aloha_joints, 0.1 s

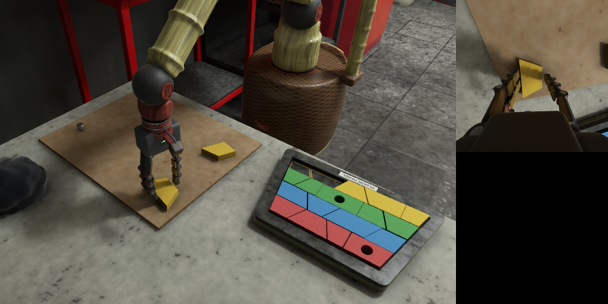R joints -5 33 25 71 0 50 106, 717 62 44, 1 -1 -100, -98 19 -1, 60. Torso joints 103. Base. Camera 1138 609 709, -60 -49 -64, -65 76 2
[-0.092, 0.584, 0.439, 1.237, -0.008, 0.868, 1.858, 0.45, 0.103, 0.000, 0.000, 0.000]

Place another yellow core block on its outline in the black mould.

[-0.093, 0.587, 0.441, 1.237, -0.009, 0.861, 1.859, 0.45, 0.103, 0.000, 0.000, 0.000]
